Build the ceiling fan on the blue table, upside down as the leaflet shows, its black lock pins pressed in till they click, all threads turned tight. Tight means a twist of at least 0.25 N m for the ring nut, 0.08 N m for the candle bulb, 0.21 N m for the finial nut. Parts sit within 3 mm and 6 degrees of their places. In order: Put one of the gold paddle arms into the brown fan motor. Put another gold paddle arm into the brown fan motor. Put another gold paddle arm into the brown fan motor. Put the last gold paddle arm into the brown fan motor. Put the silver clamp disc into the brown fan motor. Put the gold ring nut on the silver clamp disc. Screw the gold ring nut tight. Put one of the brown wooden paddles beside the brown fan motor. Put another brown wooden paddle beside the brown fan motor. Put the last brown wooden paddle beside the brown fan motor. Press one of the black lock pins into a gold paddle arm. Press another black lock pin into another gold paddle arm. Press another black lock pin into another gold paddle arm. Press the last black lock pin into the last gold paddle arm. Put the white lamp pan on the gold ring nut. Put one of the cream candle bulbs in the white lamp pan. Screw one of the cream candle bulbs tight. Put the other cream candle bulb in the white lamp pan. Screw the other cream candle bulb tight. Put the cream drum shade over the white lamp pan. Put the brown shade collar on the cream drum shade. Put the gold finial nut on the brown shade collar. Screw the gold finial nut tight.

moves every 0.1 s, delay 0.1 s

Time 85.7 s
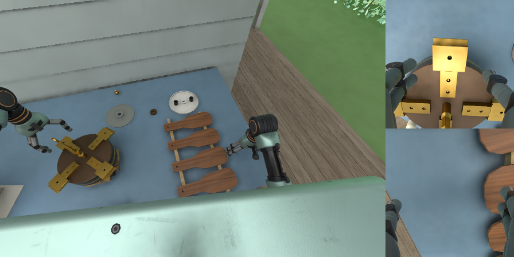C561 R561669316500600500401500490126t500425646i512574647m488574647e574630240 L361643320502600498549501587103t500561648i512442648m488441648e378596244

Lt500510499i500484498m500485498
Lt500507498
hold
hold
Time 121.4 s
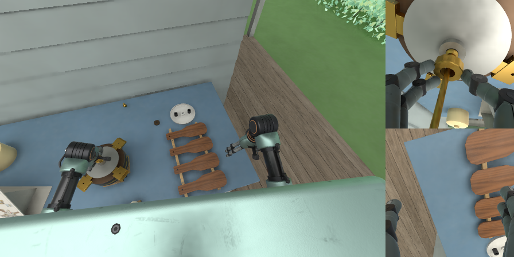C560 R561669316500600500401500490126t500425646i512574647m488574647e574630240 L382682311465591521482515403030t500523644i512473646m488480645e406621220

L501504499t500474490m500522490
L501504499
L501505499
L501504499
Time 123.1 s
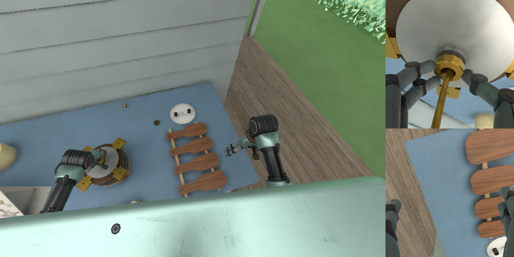C560 R561669316500600500401500490126t500425646i512574647m488574647e574630240 L382687312478591534439514422030t500524645i512474646m488481645e398615214

L498499499501546500500
L498499499501542500500
L499499500500538500500
L499499500500538500500
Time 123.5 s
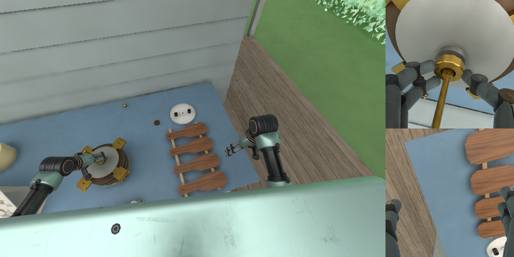C560 R561669316500600500401500490126t500425646i512574647m488574647e574630240 L381687312503591541404514474030t500524645i512474646m488481645e387607213

L499499500501538500500
L499499500501538500500
L499499501500539500500
L500499501500541500500
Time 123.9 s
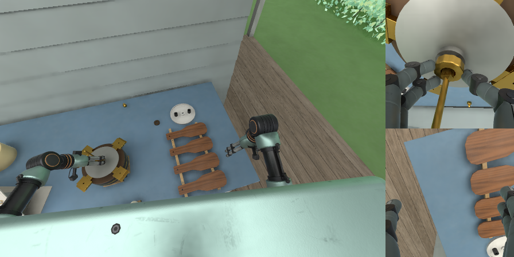C560 R561669316500600500401500490126t500425646i512574647m488574647e574630240 L381687313525591534406514530030t500524645i512474646m488480645e385606220

L500499501500545501500
L501499501500542501500
L501498500500525500500
L501498499500509500500
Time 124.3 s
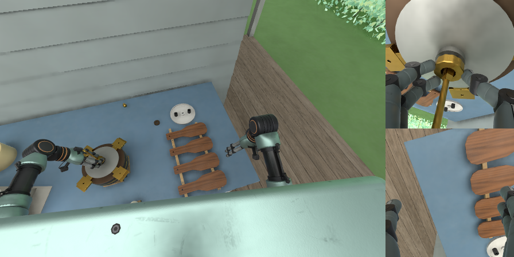C561 R561669316500600500401500490126t500425646i512574647m488574647e575630240 L382687312538591516435514575030t500524645i512474646m488481645e388610232

hold
L501498499500500500500
hold
hold
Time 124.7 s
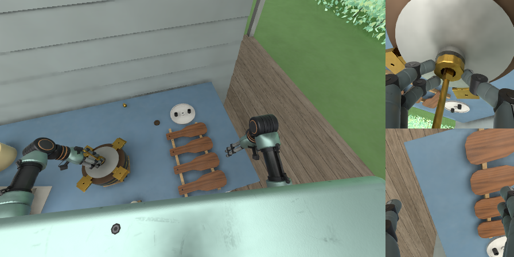C561 R561669316500600500401500490126t500425646i512574647m488574647e575630240 L382687313538591516436514575030t500524645i512474646m488481645e388610233

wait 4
Lt500482494i500519494m500515493
L501498499500499500500t500495499i500506499m500505499
L501498499500498500500t500501500i500499500m500499500
L501498499500497500500t500502500i500498500m500497500
L502501496504492502500t500503500i500497500m500496500
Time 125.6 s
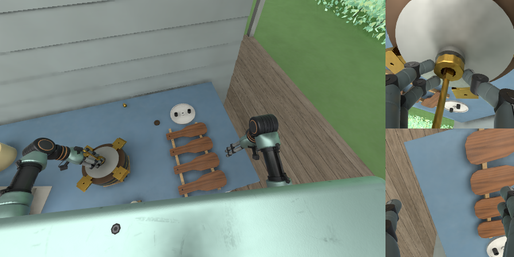C560 R561669316500600500401500490126t500425646i512574647m488574647e575630240 L382686313538591517434514574034t500526645i512471647m488480645e388609232

L503504492507485504500t500504500i500496500m500494500
L504502492505475503500t500508500i500493500m500489501
L503500495502466501500t500508500i500496500m500488501
L503499498500461500500t500507500m500492501
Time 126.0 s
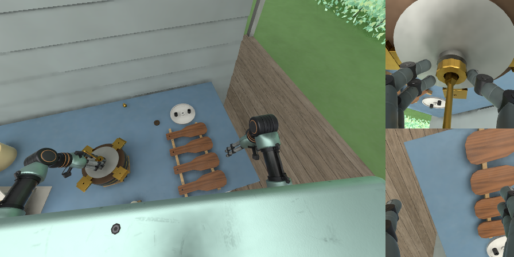C560 R561669316500600500401500490126t500425646i512574647m488574647e575630240 L383688311524591534412506546050t500534645i512466647m488469646e386606219

L503499500500462500500t500503500
L504499500500462500500t500499500
L504499499500462500500
L503499499500461500500
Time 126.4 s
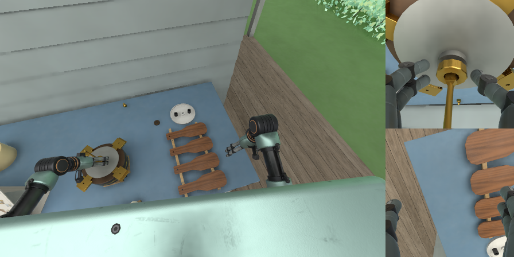C560 R561669316500600500401500490126t500425646i512574647m488574647e574630240 L383688311502591541401506491053t500536646i512466647m488466646e389608213

L503499500500460500500
L503499501501457500500
L503499502501452500500
L502499502500448500500
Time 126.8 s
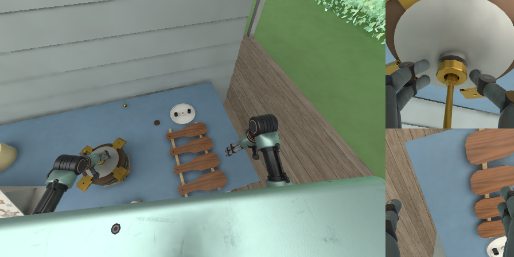C560 R561669316500600500401500490126t500425646i512574647m488574647e574630240 L383688312477591535427507432053t500535646i512466647m488466647e401617214

L501498502500448500500
L501499502500447500500
L501499502500447500500
L500499502500446500500
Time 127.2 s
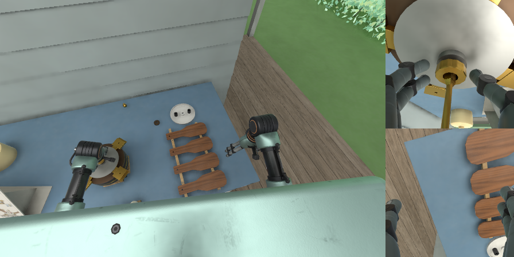C560 R561669316500600500401500490126t500425646i512574647m488574647e574630240 L383688312460591508497507400053t500535646i512466647m488466647e415626229

L499499502499447500500
L499499502499447499500
L498499502500447500500
L498499501500447500500
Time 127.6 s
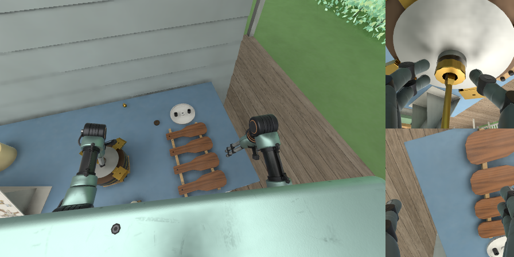C561 R561669316500600500401500490126t500425646i512574647m488574647e574630240 L383688313467591476569506428053t500535646i512466647m488466647e417625249

L498499500500447500500
L497499499501448500500
L497499499501447500500
L496498498500448500500
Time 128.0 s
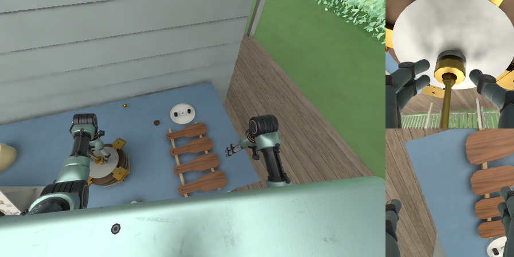C561 R561669316500600500401500490126t500425646i512574647m488574647e574630239 L382688312494591460600506500053t500535646i512466647m488466647e410617262

L497498498500448500500
L498499497501447500500
L498499497501448500500
L498499496500447500500
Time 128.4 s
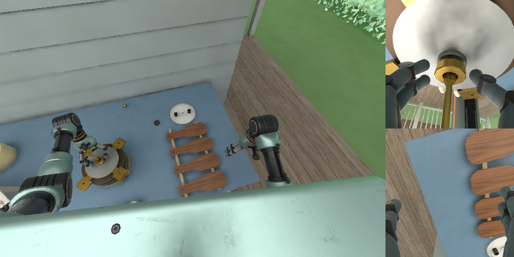C561 R561669316500600500401500490126t500425646i512574647m488574647e575630239 L382688312524591468570506571053t500535646i512466647m488466647e401612262

L499499495500446499500
L500499496501446499500
L501499496501447500500
L502498497500464500500
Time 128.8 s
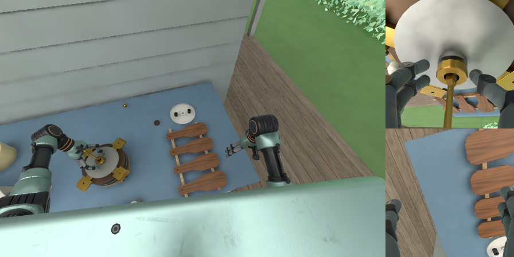C561 R561669316500600500401500490126t500425646i512574647m488574647e575630240 L382688311540591496497506600053t500535646i512466647m488466647e392612245

L502498498500485499500
hold
hold
hold
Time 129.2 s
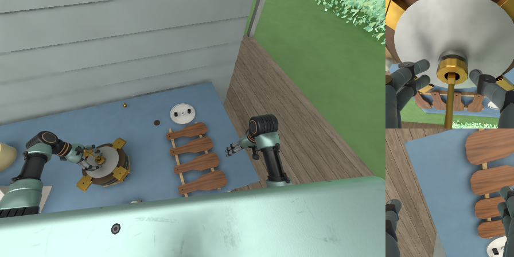C561 R561669316500600500401500490126t500425646i512574647m488574647e574630240 L382688312541591501484506599053t500535646i512466647m488466647e391611242

hold
L500499497
L500499497
hold
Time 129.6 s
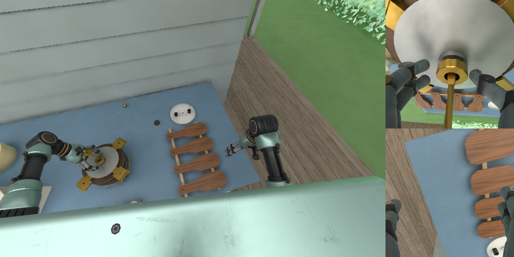C560 R561669316500600500401500490126t500425646i512574647m488574647e575630240 L382688311541591501484506599053t500535646i512466647m488466647e391611242

hold
Lt500498500i500502500m500502500
L501499500500501500500t500490500i500510500m500510500
L501499500t500496500i500503500m500503500
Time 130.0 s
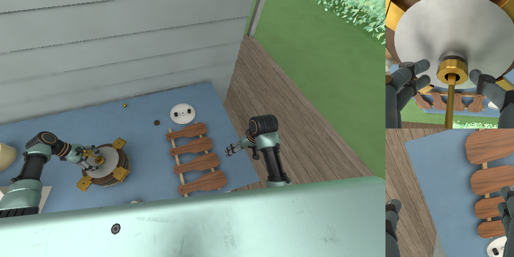C561 R561669316500600500401500490126t500425646i512574647m488574647e575630240 L382688311542591501485506599047t500532646i512468647m488469647e391611242

L501499500500501501500t500485496i500511498m500511498
L501499499500502501500t500475491i500517495m500517495
L501499498500505500500t500468486i500523492m500523492
L501499498500523500500t500471487i500518494m500519493
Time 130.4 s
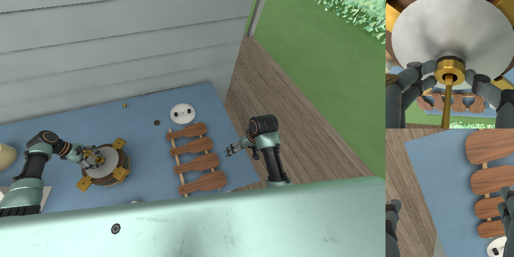C561 R561669316500600500401500490126t500425646i512574647m488574647e575630239 L382688312541591499489506599033t500526644i512477645m488476645e392612243

L501499499500543500500t500469486i500521493m500523492
L501498500499553500500t500469487i500520494m500522493
L502498500499555501500
L502498500500555501500t500470488i500519494m500521493
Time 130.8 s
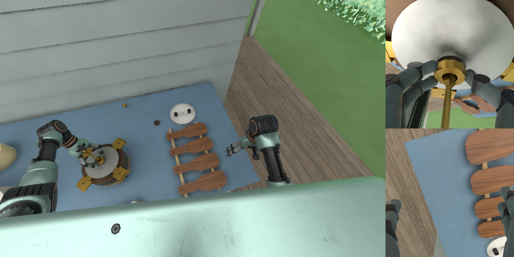C561 R561669316500600500401500490126t500425646i512574647m488574647e574630239 L382688312530591473556506583033t500526644i512477645m488476645e399612259

L502498500500556500500t500471488
L502499499500555500500t500472489i500518494m500520493
L502499499500554500500t500473489m500519493
L503499499500555500500t500473490i500517495m500518494
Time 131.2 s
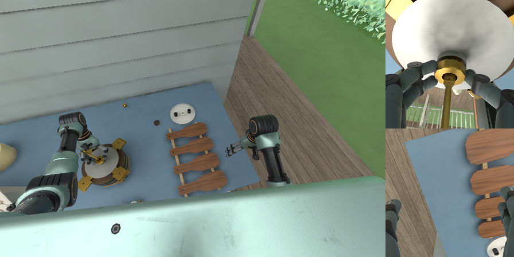C561 R561669316500600500401500490126t500425646i512574647m488574647e574630239 L382688312500591459599506514033t500526644i512477645m488476646e408616263

L503499498500554500500t500474490
L503499498500555500500i500516495
L502499498500554500500
L502499497500553500500t500475491
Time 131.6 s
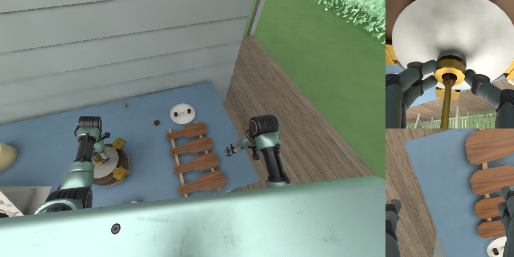C561 R561669316500600500401500490126t500425646i512574647m488574647e574630240 L382688312470591472578507438033t500526645i512477646m488476646e416624251

L502499497500554500500
L502499497500555500500
L501499497500555500500t500476491i500516495m500517495
L501499497500554500500
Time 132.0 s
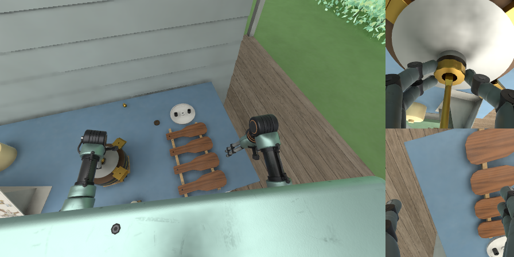C560 R561669316500600500401500490126t500425646i512574647m488574647e574630240 L383688312459591503508507401033t500526645i512477646m488476646e416627232

L500499497500555500500i500515495
L500499497500553500500t500477492m500517495
L500499497500554501500i500514496m500516495
L500499497500551500500
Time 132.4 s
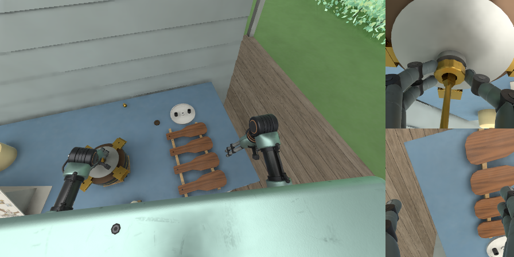C560 R561669316500600500401500490126t500425646i512574647m488574647e575630240 L383688312474591532433507426033t500526645i512477646m488476646e403619216

L500499497500547500500
L500499498500543500500
L500499498500540500500t500478492i500513496m500515495
L500499498500538500500
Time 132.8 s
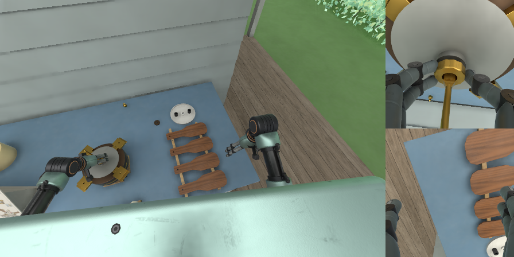C560 R561669316500600500401500490126t500425646i512574647m488574647e575630240 L383688312499591542402507483033t500527645i512477646m488476646e390609212

L500499498500538500500
L500499499500537501500
L500499499499538501500
L500499499499540500500
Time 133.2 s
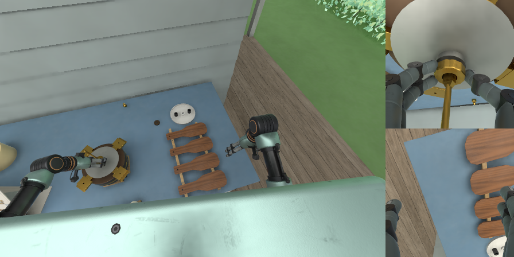C560 R561669316500600500401500490126t500425646i512574647m488574647e575630240 L382688312521591536408506539033t500527645i512477646m488476646e386606218

L500499499500542500500
L501499499500536500500
L502498498500520500500
hold
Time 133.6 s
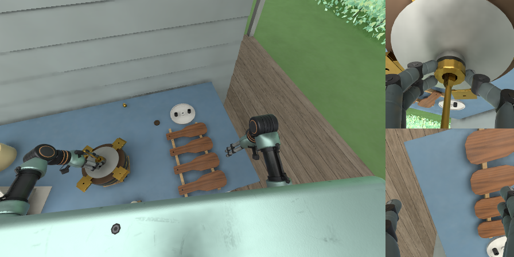C561 R561669316500600500401500490126t500425646i512574647m488574647e575630239 L382688311536591522437506577033t500527645i512477646m488476646e387609227

hold
L502498498
L502498498500500500500
hold
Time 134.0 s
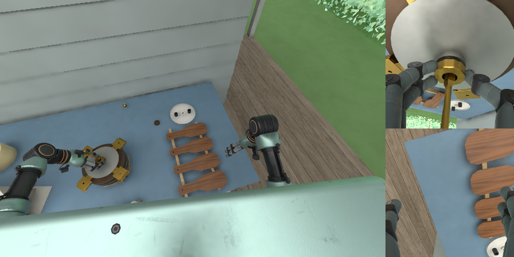C561 R561669316500600500401500490126t500425646i512574647m488574647e575630240 L382688311536591522437506578033t500527645i512477646m488476646e387609228

hold
Lt500479493
L502498498500499501500t500490497i500506498m500507498
L502499497t500501500i500499500m500499500
L502499497500498501500t500501500i500498500m500498500
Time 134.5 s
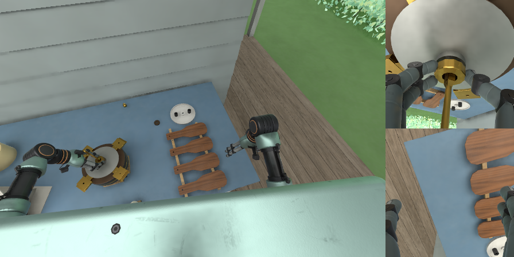C561 R561669316500600500401500490126t500425646i512574647m488574647e575630240 L382688311536591522437506577034t500527645i512477646m488476646e387609227

L502499497500495500500t500502500i500497500m500497500
L502499498499481500500t500502500i500496500m500496500
L502499498499466500500t500505499i500492500m500493500
L503499497500461500500t500506500i500493501m500493501
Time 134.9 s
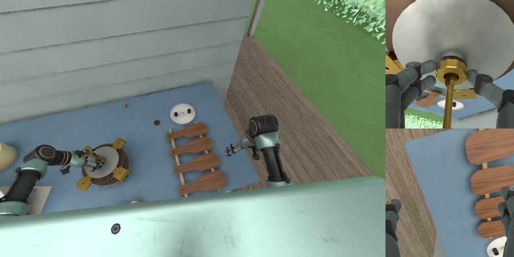C561 R561669316500600500401500490126t500425646i512574647m488574647e575630240 L382688311530591528423507563042t500531645i512473646m488472646e386607221

L503499498501461500500t500503500i500494500
L503498499501462500500i500497500
L504499500500462500500i500498500m500499500
L504499501500463500500
